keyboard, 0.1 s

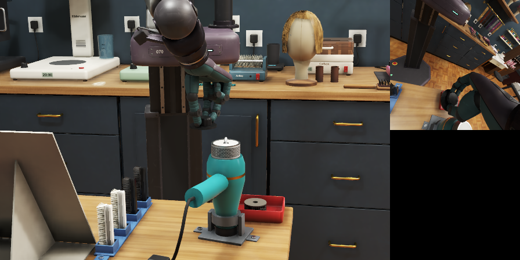R 13 275 1171, 0 100 -1, 55 0 84, 26, tips 15 24 124, 24 66 125, 6 65 125, -10 43 56, -22 42 51. Base. Camera 497, 0 25 97, 100 2 0

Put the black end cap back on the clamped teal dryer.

> d9 r5 s19 q2 x15
